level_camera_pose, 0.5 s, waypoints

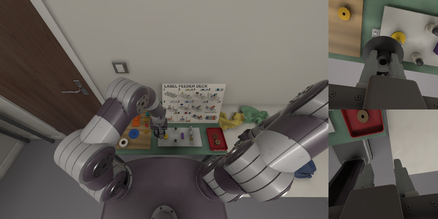R 403 640 211, 0 100 1, 100 0 1, 39. L -31 714 331, -1 100 1, 100 1 0, 23. Base. Head 0 55. Camera 1685, 0 82 57, 100 0 0
R601660303500600501600500501039 L492678333499600501600501500023 B500500500 E500500

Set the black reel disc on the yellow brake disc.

L501683335500600501600500500000
